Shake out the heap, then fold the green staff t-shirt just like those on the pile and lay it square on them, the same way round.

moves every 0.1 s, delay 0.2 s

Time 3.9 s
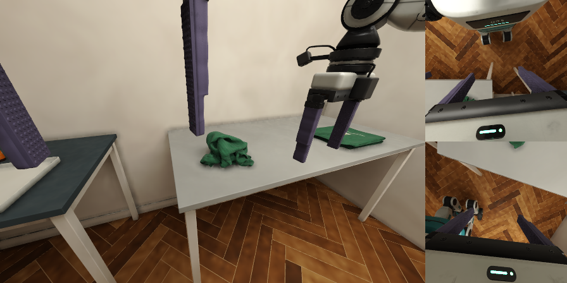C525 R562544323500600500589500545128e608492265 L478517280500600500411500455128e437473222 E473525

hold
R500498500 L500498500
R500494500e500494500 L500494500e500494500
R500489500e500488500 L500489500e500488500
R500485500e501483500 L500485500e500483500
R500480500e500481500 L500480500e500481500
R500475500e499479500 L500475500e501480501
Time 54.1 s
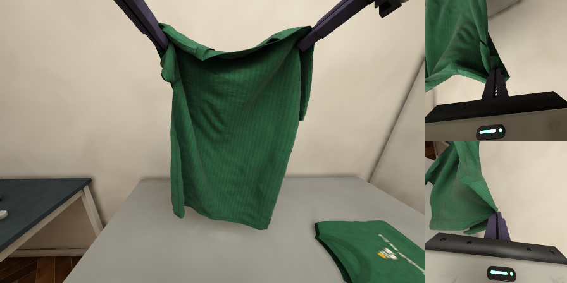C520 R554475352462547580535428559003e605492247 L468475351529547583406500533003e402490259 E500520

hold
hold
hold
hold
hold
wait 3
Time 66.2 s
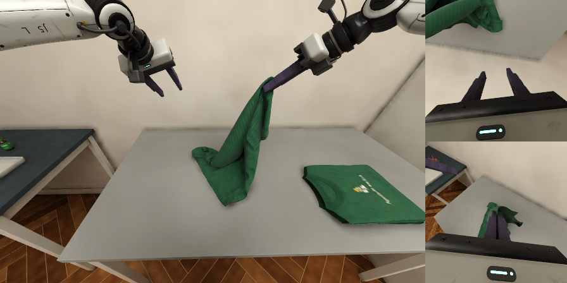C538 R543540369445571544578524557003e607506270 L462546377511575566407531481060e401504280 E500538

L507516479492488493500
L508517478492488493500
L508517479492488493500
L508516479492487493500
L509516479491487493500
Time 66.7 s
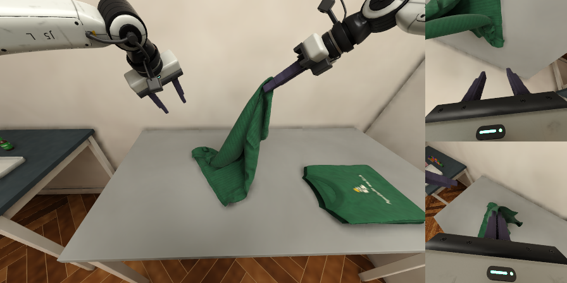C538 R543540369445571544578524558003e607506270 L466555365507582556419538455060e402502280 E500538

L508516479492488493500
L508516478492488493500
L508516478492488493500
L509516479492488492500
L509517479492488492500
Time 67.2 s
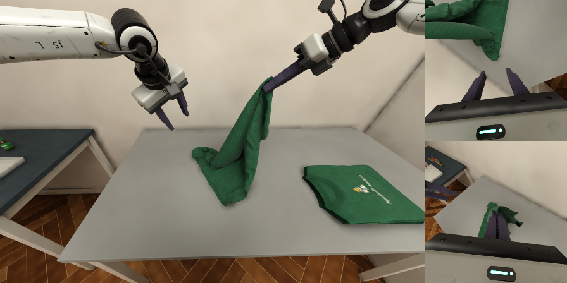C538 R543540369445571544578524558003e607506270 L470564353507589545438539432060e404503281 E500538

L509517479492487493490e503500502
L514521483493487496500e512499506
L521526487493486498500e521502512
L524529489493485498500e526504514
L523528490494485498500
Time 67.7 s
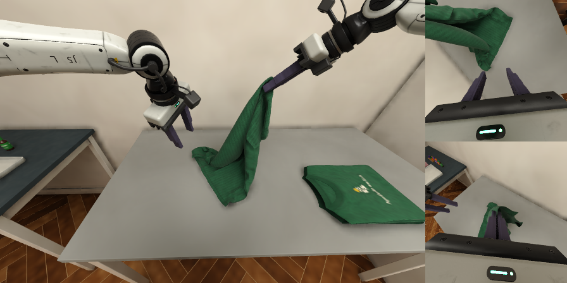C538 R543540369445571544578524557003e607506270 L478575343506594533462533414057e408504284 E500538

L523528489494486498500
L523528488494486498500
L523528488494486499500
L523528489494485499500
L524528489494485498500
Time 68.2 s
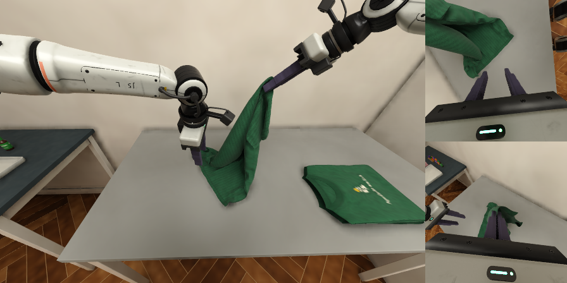C538 R543540369445571544578524557003e607506270 L491591337501597523488523403050e423508291 E500538

L524528489494486498500
L524527489494486498500
L524527488494485498500
L524528488494485498500
L524528489494486498500
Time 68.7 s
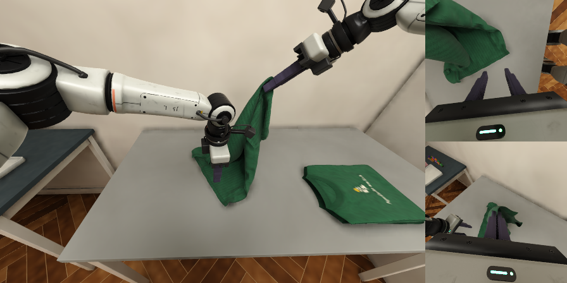C538 R543540369445571544578524557003e607506270 L504606330499599510517510402050e438517296 E500538

L524528489494486498500
L522526489495486499500
L513515493497492499500
L504504498
hold
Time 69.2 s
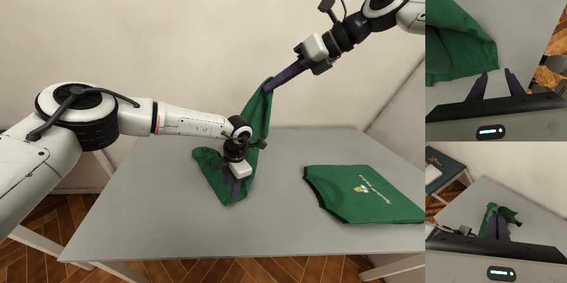C538 R543540369445571544578524557003e607506270 L515620325499600500540500409050e450528297 E500538

L500500500500500500500
hold
hold
hold
hold
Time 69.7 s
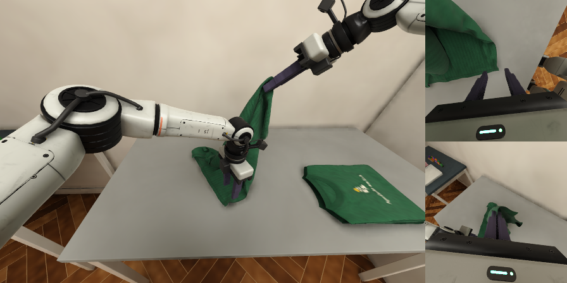C538 R543540369445571544578524558003e607506270 L515620325500600500541500409050e450528297 E500538

hold
hold
hold
hold
hold
hold
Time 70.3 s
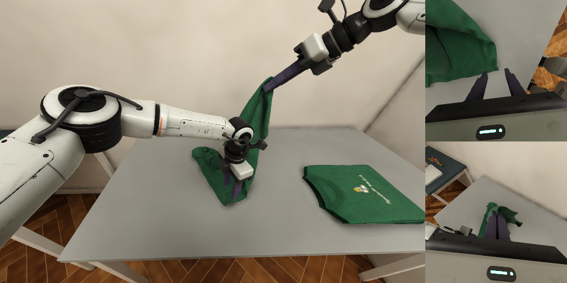C538 R543540369445571544578524558003e607506270 L515620325500600500541500409050e450528297 E500538

hold
L499509502
L498519503
L497523503e503511501
L497522504e501509500
L498522503
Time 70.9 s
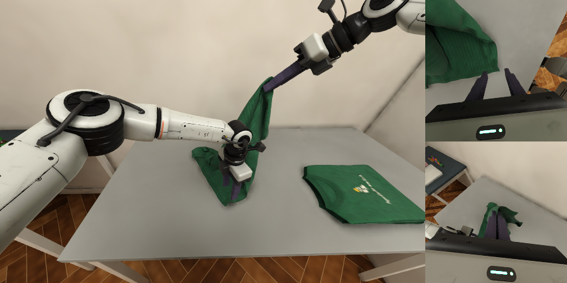C538 R543540369445571544578524557003e607506270 L515625326500600500541500409050e451532298 E500538

L498522503501500499500
L498519502
L499515501
L500514500
L501512500
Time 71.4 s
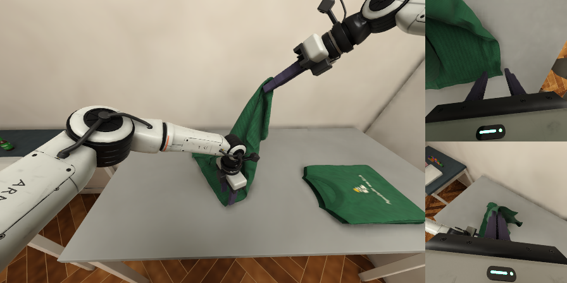C538 R543540369445571544578524558003e607506270 L513637327500600500541500409050e451538298 E500538

L500508500
hold
hold
hold
hold
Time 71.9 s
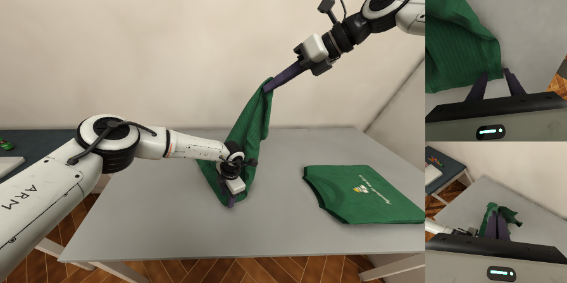C538 R543540369445571544578524558003e607506270 L513641327501600501541500409050e452541298 E500538

hold
L500501500
L500502500
L500503500
hold
hold
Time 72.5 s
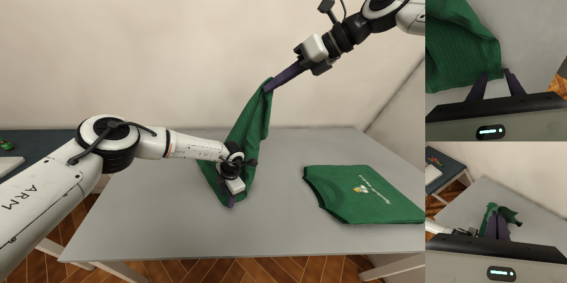C538 R543540369445571544578524558003e607506270 L513642327501600501541500409050e452541298 E500538

L500501500
L500502500
L500503500
L500504500
L500504500
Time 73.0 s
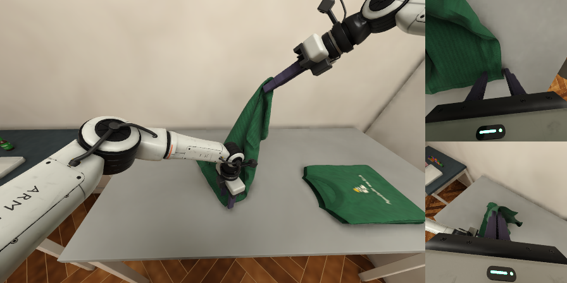C538 R543540369445571544578524558003e607506270 L513643327500600501541500409050e452542298 E500538

L500503500
L500502500500500500494
hold
L500501500
hold
hold
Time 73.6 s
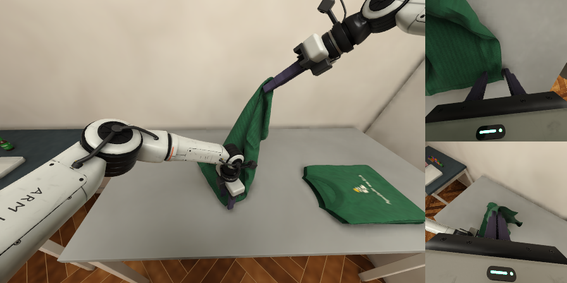C538 R543540369445571544578524558003e607506270 L513644327500600501541500409050e453543298 E500538

hold
L501502499
hold
L500502499499500500497
L500503499499500500509
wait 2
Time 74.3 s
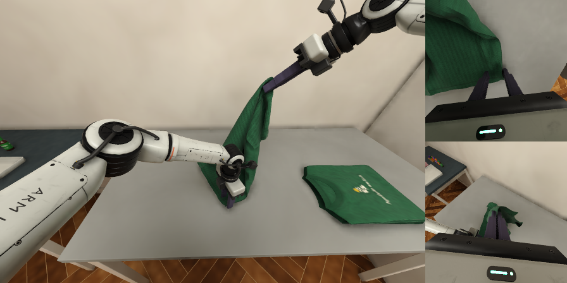C538 R543540369445571544578524558003e607506270 L513644328500600501541501409041e453543298 E500538

L500503499499500500496
hold
hold
hold
hold
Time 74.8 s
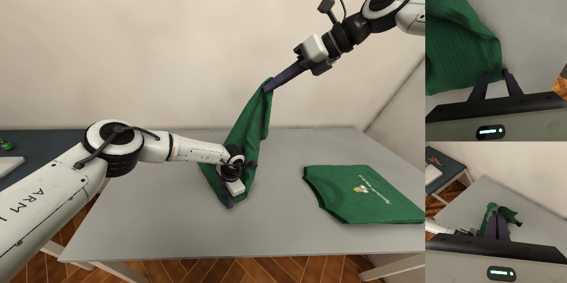C538 R543540369445571544578524558003e607506270 L513644328500600501541501409039e453543298 E500538

hold
L500503499500500500493
hold
hold
hold
L500503499499500499494
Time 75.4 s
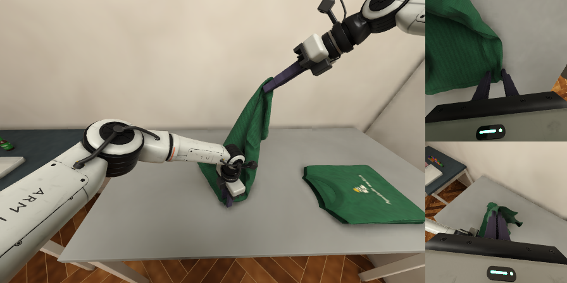C538 R543540369445571544578524558003e607506270 L513644328500600501541501409031e453543298 E500538

hold
hold
L500504498
L500504498499500500493
hold
L500503498
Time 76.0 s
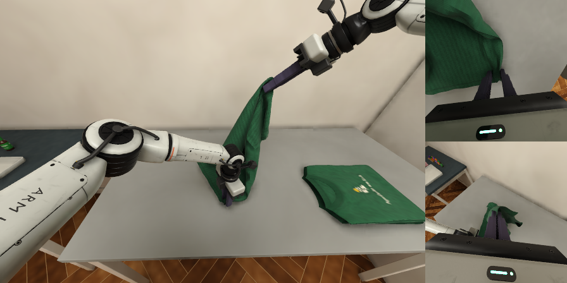C538 R543540369445571544578524558003e608506270 L513644328500600501541501409019e453543298 E500538

hold
L500503498499500500494
hold
hold
hold
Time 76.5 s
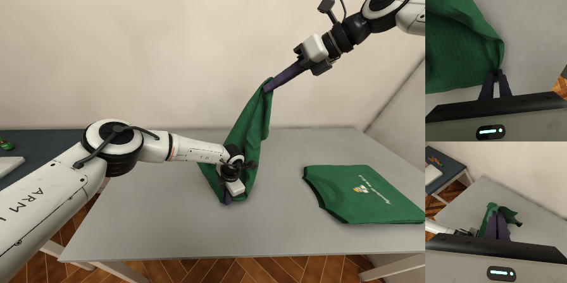C538 R543540369445571544578524558003e607506270 L513644328500600501541501409013e453543298 E500538

L500504499499500500495
hold
L500503498
hold
L500503499
hold
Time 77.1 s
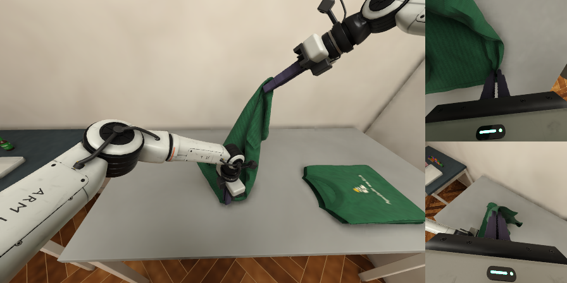C538 R543540369445571544578524558003e607506270 L513644328500600501541501409008e453543298 E500538

hold
hold
hold
hold
L500502499
hold
L500503499
hold
hold
hold
L500502499
hold
hold
L500503499
hold
hold
L500502499
hold
hold
L500503499
hold
L500502499
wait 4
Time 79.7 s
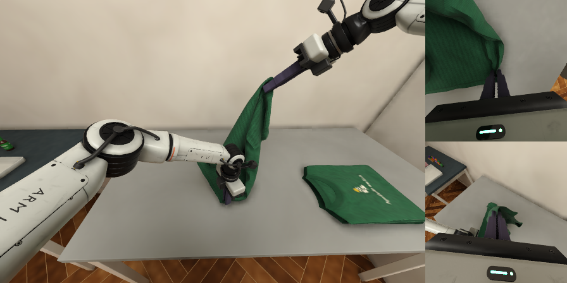C538 R543540369445571544578524558003e607506270 L513644328500600501541501409007e453543298 E500538

hold
hold
hold
hold
hold
hold
L500503499
hold
L500502499
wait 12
L500503499
hold
L500502499
hold
hold
hold
hold
hold
hold
hold
L500500500500500500500
hold
L500501500500500500495
hold
L500500500500500500506
hold
hold
hold
L500501500500500500494
L500501500500500500494
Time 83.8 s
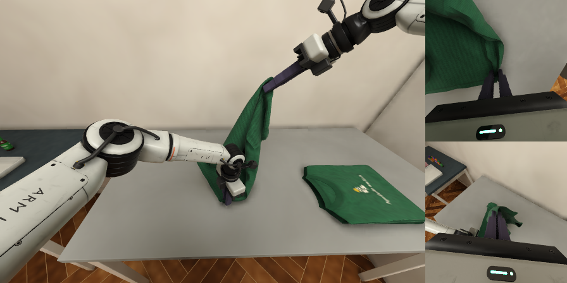C538 R543540369445571544578524558003e607506270 L513644328500600501541501409013e453543298 E500538

L500500500500500500494
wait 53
L500500499
L500499499
L500497500
L500496500499500499500
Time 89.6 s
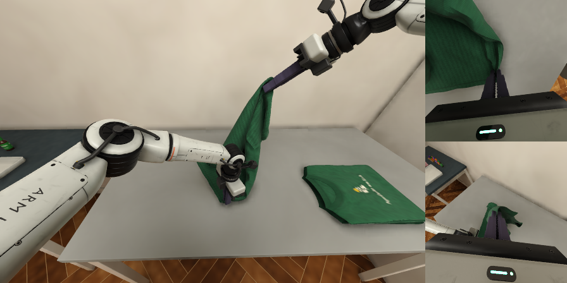C538 R543540369445571544578524558003e607506270 L513644327500600501541501409005e453543298 E500538

L500496500
L500496500
hold
hold
hold
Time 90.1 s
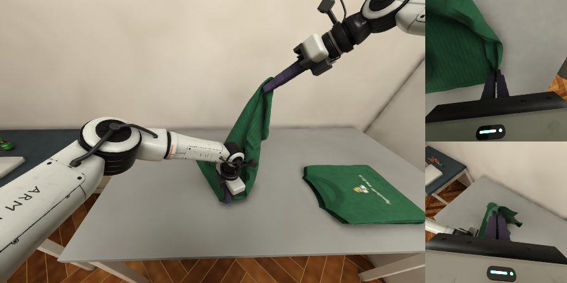C538 R543540369445571544578524558003e607506270 L514642327501600500541500409005e452542298 E500538

L500500500500500500497
hold
hold
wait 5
R502495498498502502500 L491487499502502500500
R504490497497504504500 L482473499503503501500
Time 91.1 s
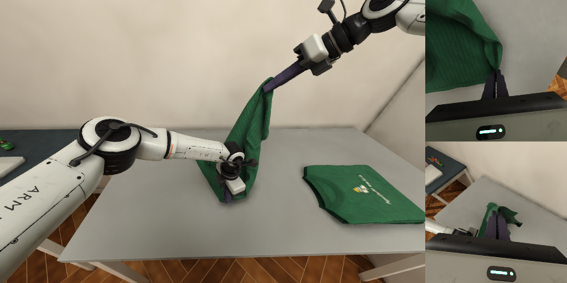C538 R543540369445571544578524558003e607506270 L514642327501600500541500409004e452542298 E500538

R505487496496505505500 L478467499503502501500
R505487496496505505500 L479468498502502501500
R505489497496505504500 L480468498502503500500
R505489497496505504500 L479468498503503500500
R505488497496505505500 L479468498503503501500
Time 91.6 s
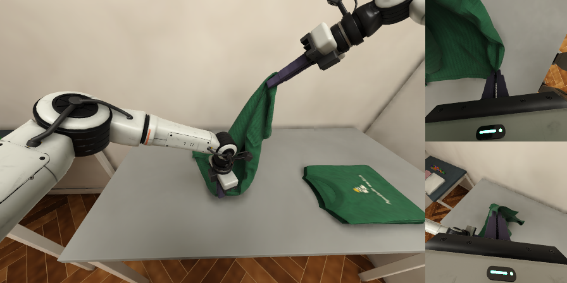C538 R546535367444570544580533550003e608504268 L504627327500600506537505407004e439527298 E500538

R505488497496505505500 L479468498502503501500
R505489497496505504500 L480468499502502501500
R505489497496505504500 L480468499503502501500
R505488496496505505500 L479469498503503501500e479477488
R505488496496505505500 L479469498503503501500
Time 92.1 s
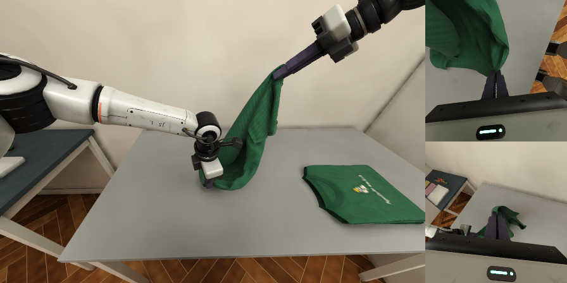C538 R548528365442569544581543539003e609503266 L493609326500599512532511406004e425514294 E500538

R505488497496505504500 L479468499503502501500
R504488497496505504500 L479468499503503501500
R504488497497504504500 L480468501504503501500
R505488496497504504500 L481469503504503501500
R505487496496504504500 L482469505504504501500
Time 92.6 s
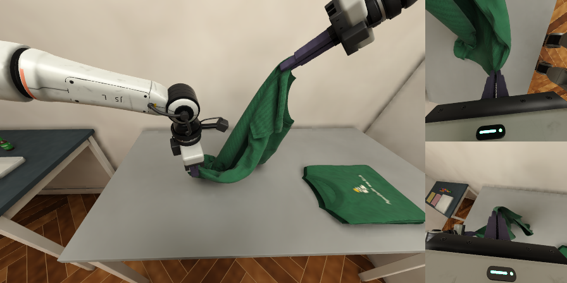C538 R551522364441567545580553527003e609501264 L481592325500598518526518405004e413504286 E500538

R505487496496503504500 L482469505505504501500
R505487496497503504500 L481469505505503501500e484487482
R505487496497504504500 L481469505505503501500
R505487496496504504500 L481469504505504502500
R505488497496503504500 L481469505505504501500
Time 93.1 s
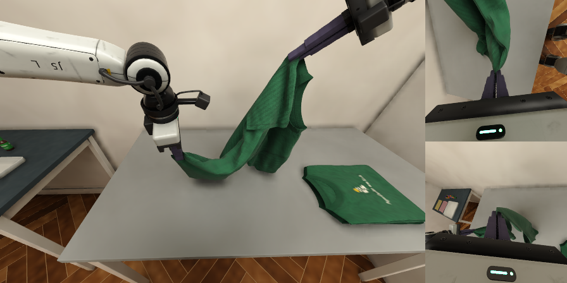C538 R554515361439565545578560518003e609499263 L471574328500596527520527406004e402498277 E500538

R505487497496503504500e499501502 L481469505505503501500
R505487496496504504500e500502502 L481469505505503501500
R506488496497504504500 L481469505505504501500
R505487497497504504500 L482468504505504501500
R505487497496504504500 L481468504505503502500
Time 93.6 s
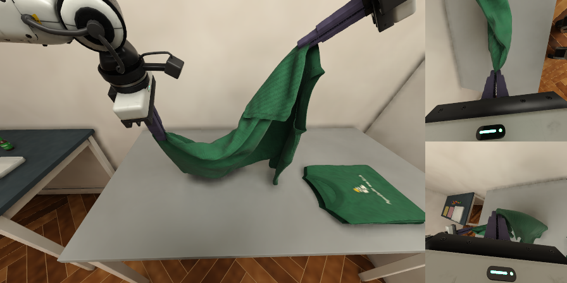C538 R557508359437564544574567508003e609499263 L460557331501593536513536408004e393496268 E500538

R505487496496503503500 L481469505505503502500
R505487496497503503500 L482469505505504501500e489497485
R505487496497504504500 L482469505506504501500e490497485
R505488496496504504500e499501502 L481469504506503501500e491499487
R505488497496504504500e498501504 L482468505505503501500e492500489
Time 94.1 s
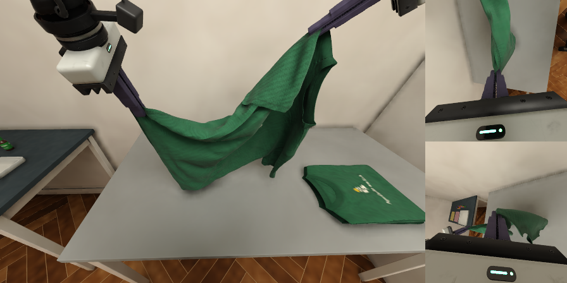C538 R559501357436562544569572499003e607497263 L450539333503589545506545411004e387495260 E500538

R504488498495504505500 L484467507506504501500e495498491
R503487497495505505500 L487467509507503501500e497497492
R503486496495505505500 L488466509508503501500
R504487496495505506500e498501502 L489466509508503501500
R504487497495505506500e498502503 L489466510508503501500
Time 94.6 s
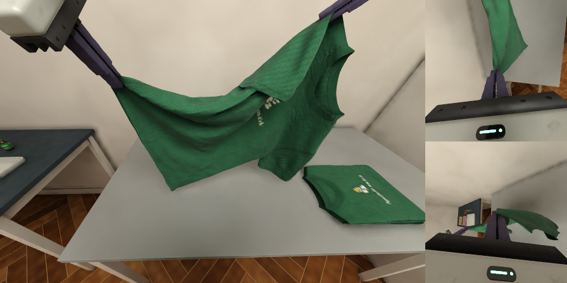C538 R562494356434561544562577487003e605496264 L441522337505583555500555416004e385494255 E500538

R504488498495505506500 L489467511508503501500
R503487497495505506500 L489467510508503501500
R503486496495506506500 L489466509508503501500
R503486496495506505500 L489465509508504501500
R503487497495505505500 L489465509508504501500
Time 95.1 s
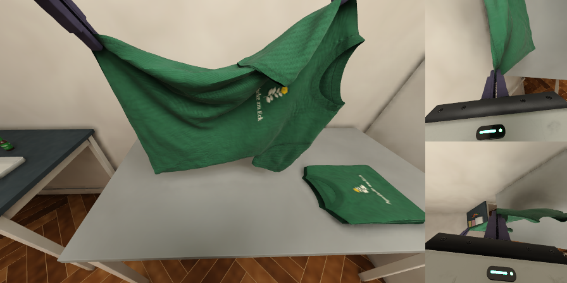C538 R564487354431557545551582473003e604495264 L435503342507575566494566425004e385492253 E500538

R503487497495505506500e495499503 L488466509508503501500e504494497
R504487497495505506500e496499503 L489467510508503501500e505493497
R505488497495505506500 L489466509508503501500
R503488497495505505500 L490468508507503501500
R501492498497503503500 L493480505
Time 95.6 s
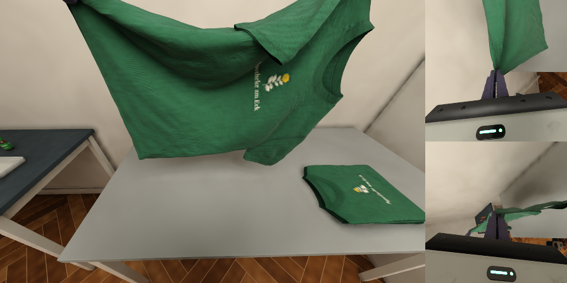C538 R566480352430554547538584461003e601493265 L429484347511565575488576436004e387489253 E500538

L497494502502500500500
hold
hold
hold
E500499
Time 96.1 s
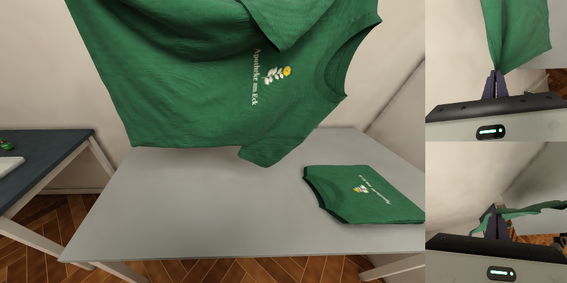C538 R566477351430553547534583456003e600492265 L427477349512561578486579440004e388489253 E500538

E500487
E500467
E500454
E500459
hold
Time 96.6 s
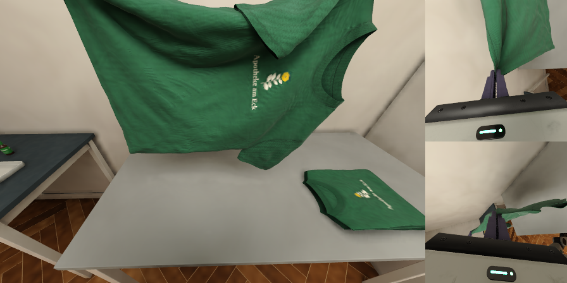C533 R566479351430553547534583456003e600494265 L426479349512561578486579440004e388491252 E500534

hold
hold
hold
hold
hold
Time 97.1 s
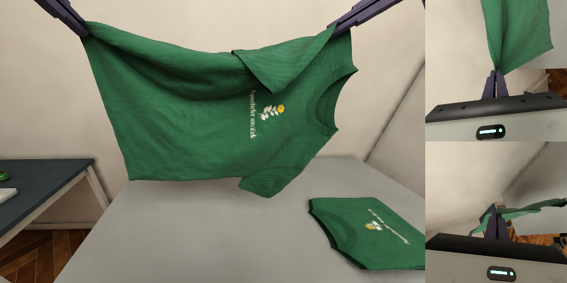C527 R566482350430553547534583456003e600497264 L426482348512561578486579440004e388494252 E500527

hold
hold
hold
hold
hold
hold
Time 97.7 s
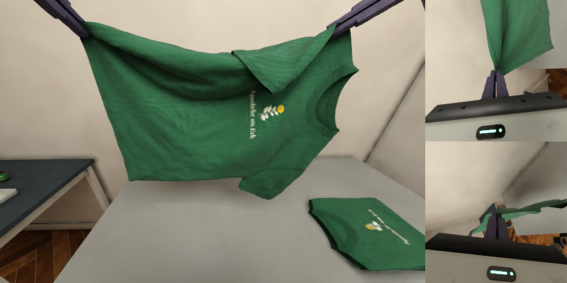C527 R566482350430553547534583456003e600497264 L426482348512561578486579440004e388494252 E500527

hold
hold
hold
R498503498500505503500 L497503497501500499500
R496506495500509506500 L493506494502500499500
R495506490500510507500 L491506491503501500500
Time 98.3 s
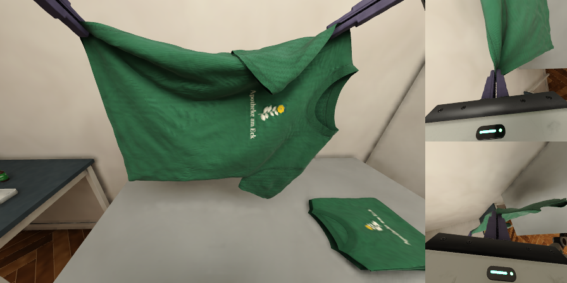C527 R566483350430552549531584455003e604498262 L426483348512561578487579440004e387494251 E500527

R493507490499511508500 L490507490504500500500
R492509491499512509500 L489509491504500499500
R493509491499512509500 L489510492503500499500
R494509490499512508500 L490509491503500499500
R494509490499512508500 L490508490503500499500
